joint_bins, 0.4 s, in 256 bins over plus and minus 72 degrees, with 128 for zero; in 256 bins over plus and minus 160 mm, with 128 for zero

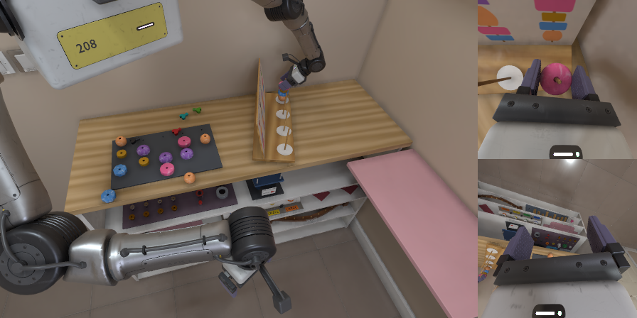R joints 43 14 -63 82 44 -93 55, 506 -42 1082, 0 0 -100, 0 -100 0, 94. L joints -4 66 -65 35 120 -72 -22, -4 702 958, -56 -36 -74, -54 84 0, 53. Torso joints 662. Base. Camera 630 -195 1679, -46 45 -76, 69 73 1

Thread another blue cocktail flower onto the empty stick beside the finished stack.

128 128 128 128 128 128 128 255 128 128 128 128 128 128 128 179 128 128 128 128
